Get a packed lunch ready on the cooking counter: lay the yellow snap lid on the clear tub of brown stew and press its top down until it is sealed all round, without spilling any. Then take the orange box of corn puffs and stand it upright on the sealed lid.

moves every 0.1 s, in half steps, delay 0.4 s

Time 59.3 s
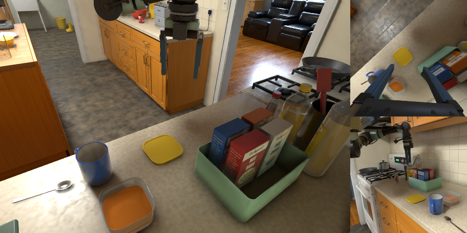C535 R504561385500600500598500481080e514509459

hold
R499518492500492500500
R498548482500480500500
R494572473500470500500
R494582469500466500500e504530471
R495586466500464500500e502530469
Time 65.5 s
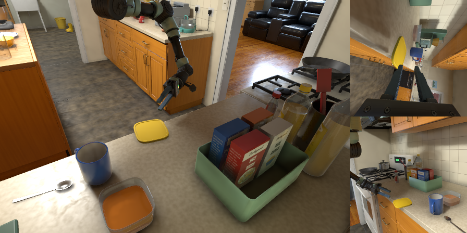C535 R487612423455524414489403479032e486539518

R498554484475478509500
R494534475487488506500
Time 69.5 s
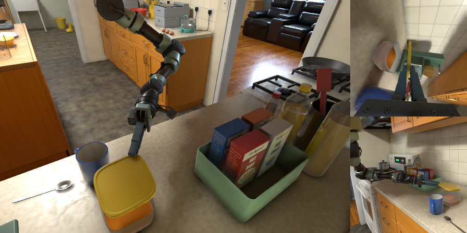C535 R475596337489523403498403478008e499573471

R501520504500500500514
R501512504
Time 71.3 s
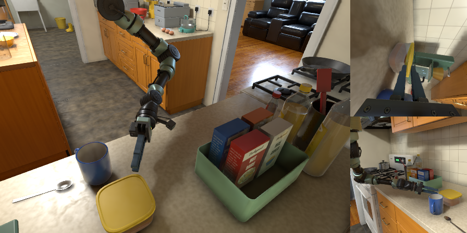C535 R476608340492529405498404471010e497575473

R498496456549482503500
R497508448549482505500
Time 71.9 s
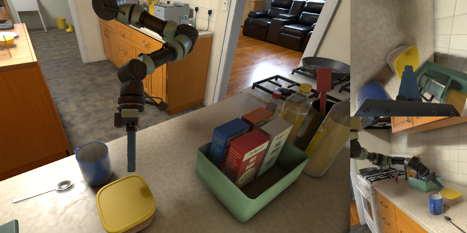C535 R476601331506575434508434426000e510548437

hold
hold
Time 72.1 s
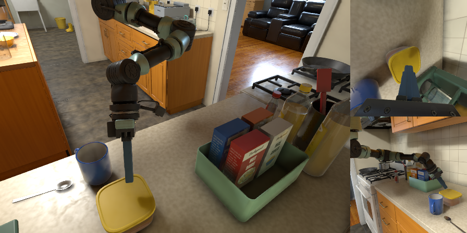C535 R475603324508586450515449415000e505542423

hold
hold
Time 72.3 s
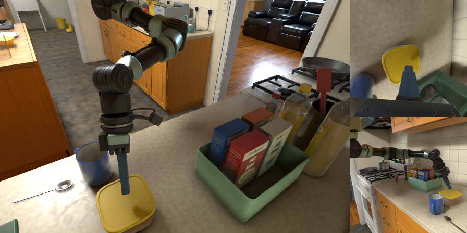C535 R474604318508593464520463409000e497539411

hold
R500516498
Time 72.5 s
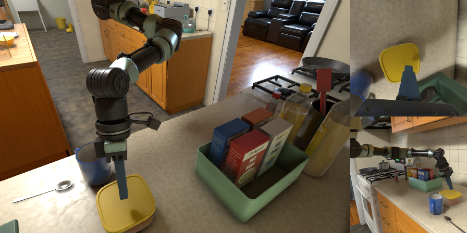C535 R474604317508594467521466408000e495539409

R499530496
R500530498
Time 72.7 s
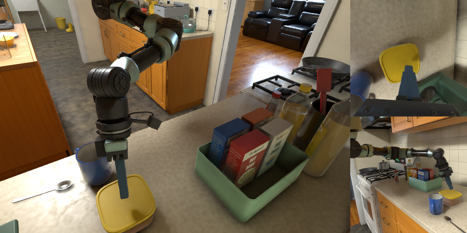C535 R474604318508594467521466408000e495539409

R500520500
R500512502
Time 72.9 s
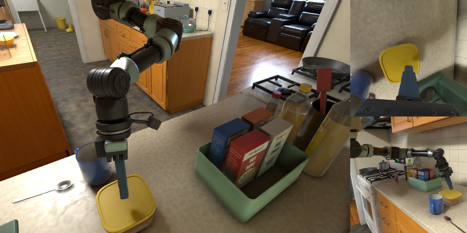C535 R474604317508594467521466408000e495539409

R503508504
R503516506
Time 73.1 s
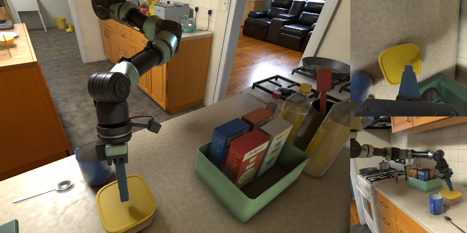C535 R474608317508594467521466408000e495541409

R503522510
R503530510
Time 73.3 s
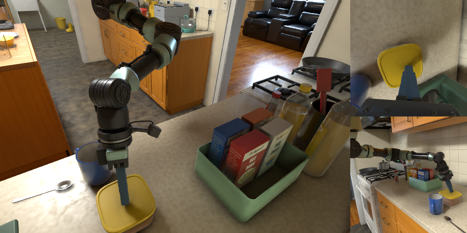C535 R474610317508594467521466408000e494542409

R504534512504498501500
R503532510
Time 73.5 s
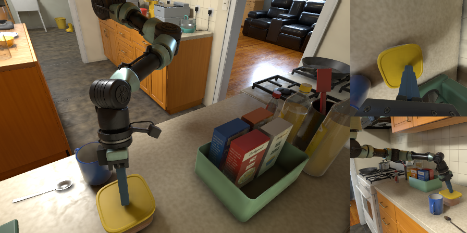C535 R474610317508594466521465409000e495542409

hold
hold
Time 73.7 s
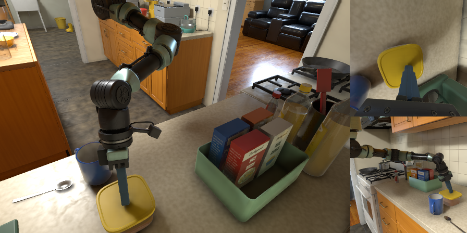C535 R474611317508593465521464409000e495543410

R501490504e499486494
R500458500e501468490
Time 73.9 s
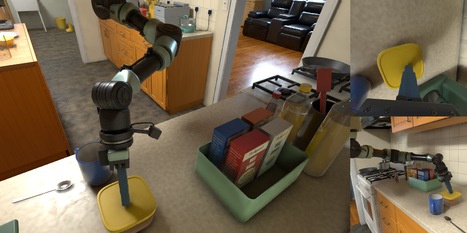C535 R474612318508593464521464409000e495544410

R499458492
R498480498
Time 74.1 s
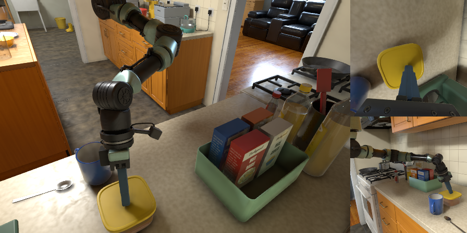C535 R474612318508593464521463409000e495544410

hold
hold
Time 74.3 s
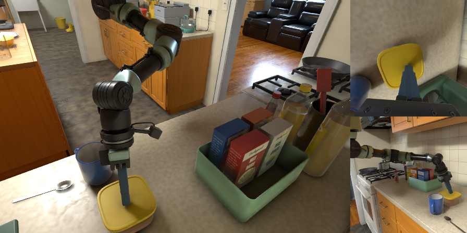C535 R474611318508594466522465409000e495543410

R515470506502500498510
R530440516502498498512
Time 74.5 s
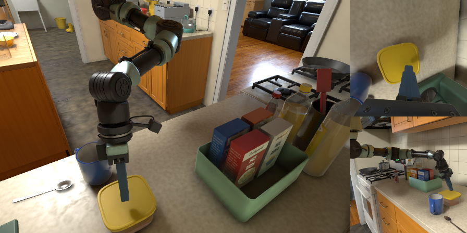C535 R474606317508594467522466409000e495540409

R549434532504496497500
R563444546507494495508
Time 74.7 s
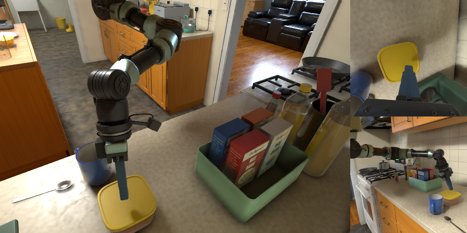C535 R474605317508594467522466409000e495539409

R572454555507494493500e534466542
R575462558507494495509e535468550
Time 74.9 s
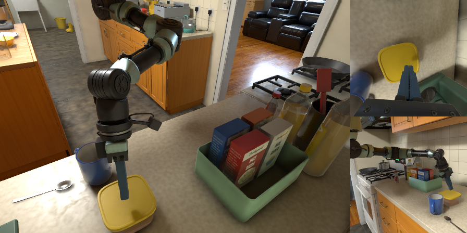C535 R475603318508594467521466408008e496538409

R577462560509494495500e531470548
R577462560509494493508e527476549
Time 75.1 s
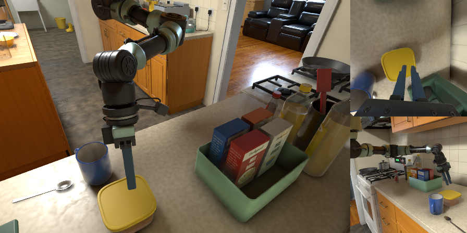C535 R480596321510594468522467408012e499535412

R577464558509494493500e523472547
R579466558509492493507
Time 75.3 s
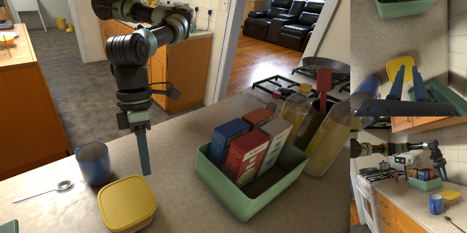C535 R488590327513595471524469408020e503531417

R583468557513490490500
R585470557515490490506
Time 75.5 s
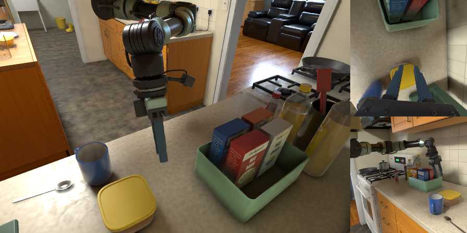C535 R496586334516595474525471408029e507528423

R587474557516488488500
R590478554518484483503
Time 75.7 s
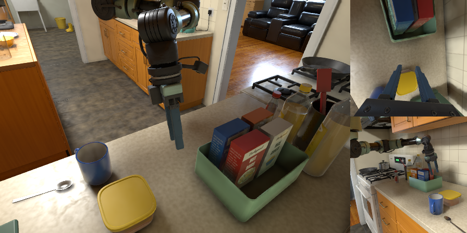C535 R505582340519596477527473407037e509525428

R594484552524480481500e493470491
R598492549527478478500
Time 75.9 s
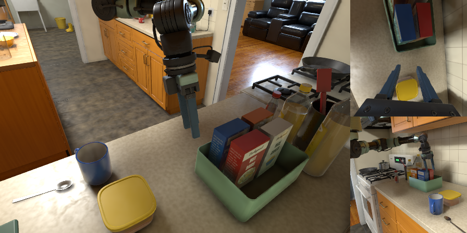C535 R514578347523596482529476407044e511522432

R601498543533474473500
R598502539534472471500
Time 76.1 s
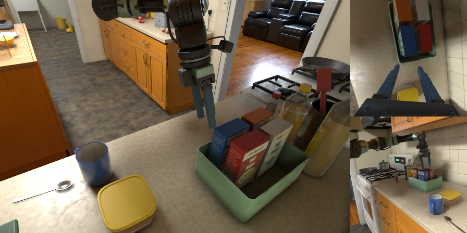C535 R524575353528596489532480407050e512520435

R585502533530474472500
R568502527525480476500
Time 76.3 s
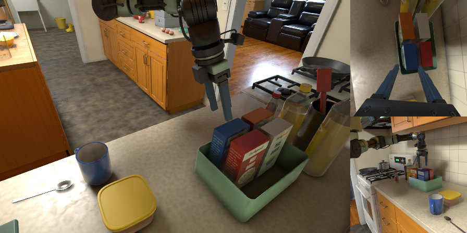C535 R534573359535594499538486409053e511517434

R538502515516490486500
hold
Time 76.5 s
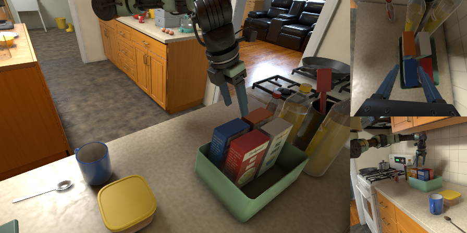C535 R545573364543589514546493411053e509516429

R500502500
hold
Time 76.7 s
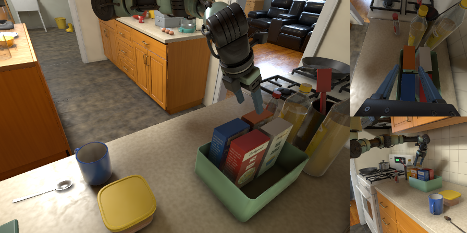C535 R555573368549582529554498416053e506517422

R502504500
R507520505
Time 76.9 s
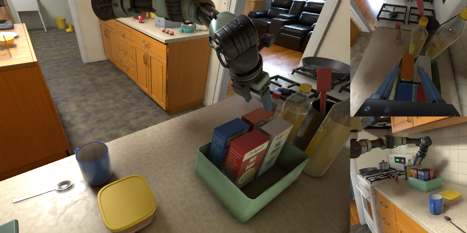C535 R560573370552577537558500418053e503519417

R512536513
R514540514
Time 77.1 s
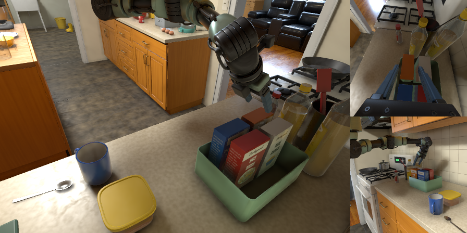C535 R560573370552577537558500418053e503519417

R514538512
R509534509
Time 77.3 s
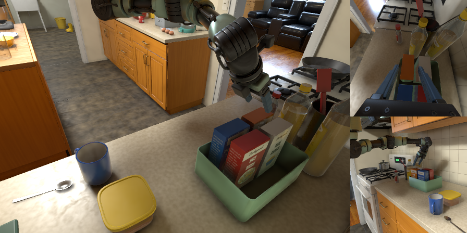C535 R560574370552577537558500418053e503520417

R507528505e501506504
R506526503
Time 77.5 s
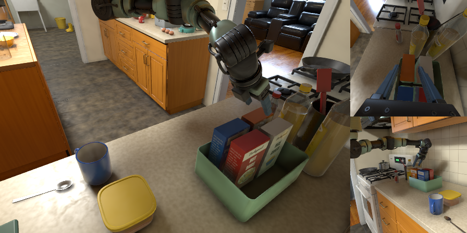C535 R561577371553576537558500418053e504521418

R506524503
R503516504
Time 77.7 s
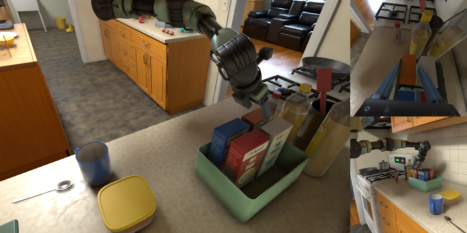C535 R563582372552577537558500418053e504524419

hold
hold
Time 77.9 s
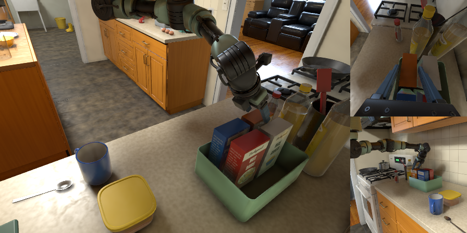C535 R564585373552576537558500418053e505525419

R500500500500500500497
hold
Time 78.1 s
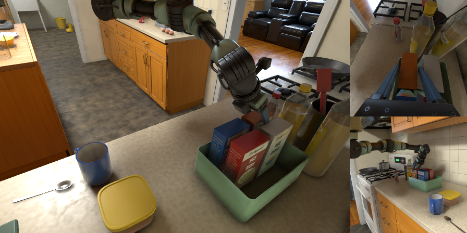C535 R564588374552577537558500418053e504526419

hold
R500500500500500500497
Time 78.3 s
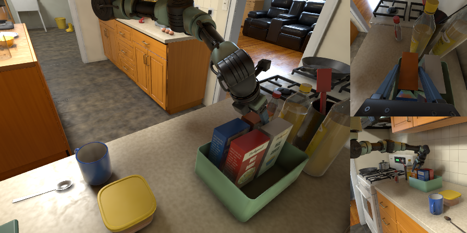C535 R564588374553576537558500418053e505526419

hold
R500500500500500500497
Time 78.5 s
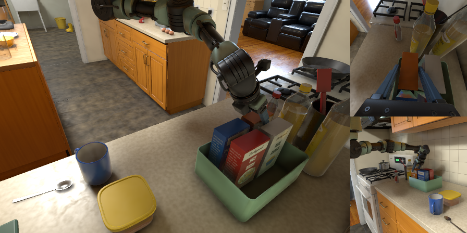C535 R564588374553576537558500418050e505526419

hold
R500500500500500500497
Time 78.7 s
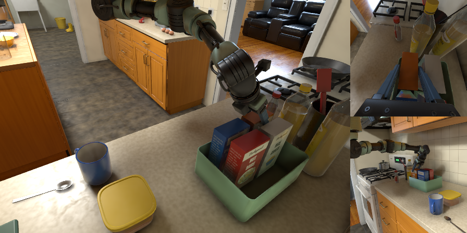C535 R564588374553576537558500418047e505526419

hold
hold
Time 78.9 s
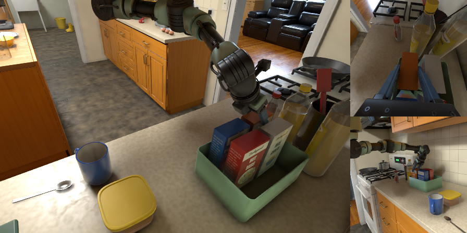C535 R564588374553576537558500418045e505526419

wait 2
R500472500
R500440500
R500416500
R500404500
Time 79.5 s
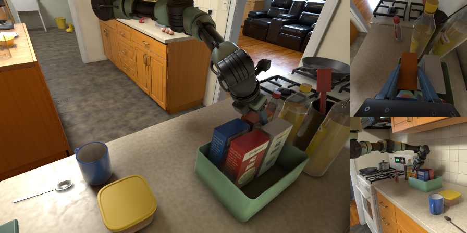C535 R564588374553576537558500418044e505526419

R499400506500502500500
R498406516500506500500e506442531
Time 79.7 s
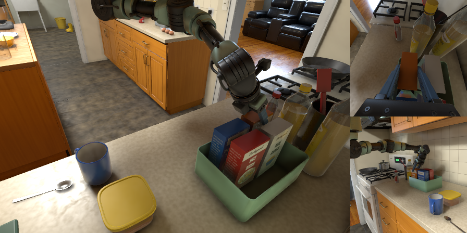C535 R564586374552577537558500418044e505525420

R497436539500516500500e524446571
R494468561500524500500e535456606
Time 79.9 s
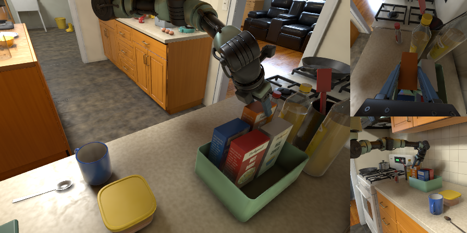C535 R564577374553577537558500418044e505521420

R485486571500530500500e531466623
R470492563500538500500e519470625
